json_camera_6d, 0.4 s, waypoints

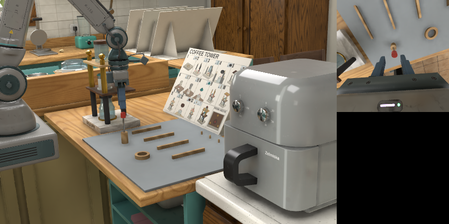R -158 -29 1523, 5 96 27, 21 26 -94, 38. Base. Camera 1422, -5 -96 -27
{"arm": {"position": [-0.158, -0.029, 1.523], "rotation": [0.976, -0.104, 0.189, 0.210, 0.259, -0.943], "gripper": 0.038}, "base": [0.000, 0.000, 0.000]}

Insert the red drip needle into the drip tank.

{"arm": {"position": [-0.156, 0.004, 1.528], "rotation": [0.977, -0.103, 0.187, 0.208, 0.258, -0.943], "gripper": 0.038}, "base": [0.000, 0.000, 0.000]}
